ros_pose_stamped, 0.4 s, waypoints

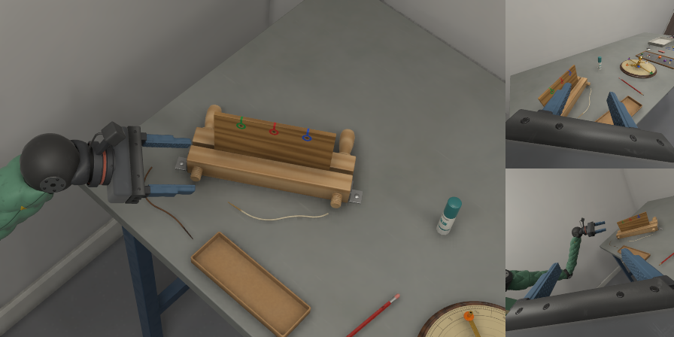R 613 -167 1209, 22 96 -18, 89 -27 -37, 110. L 807 299 1062, 84 -44 -31, -52 -81 -28, 66. Camera 386 -317 2165, 38 41 -83, 77 -64 3
right_pose: {position: {x: 0.6132, y: -0.1674, z: 1.2092}, orientation: {x: -0.680, y: -0.353, z: -0.417, w: 0.489}}
right_gripper: {position: 0.1100}
left_pose: {position: {x: 0.8066, y: 0.2991, z: 1.0624}, orientation: {x: 0.749, y: -0.306, z: 0.585, w: 0.054}}
left_gripper: {position: 0.0661}

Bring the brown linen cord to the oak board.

right_pose: {position: {x: 0.6134, y: -0.1677, z: 1.2096}, orientation: {x: -0.680, y: -0.353, z: -0.417, w: 0.489}}
left_pose: {position: {x: 0.8103, y: 0.3080, z: 1.0276}, orientation: {x: 0.811, y: -0.386, z: 0.439, w: -0.035}}
left_gripper: {position: 0.0221}
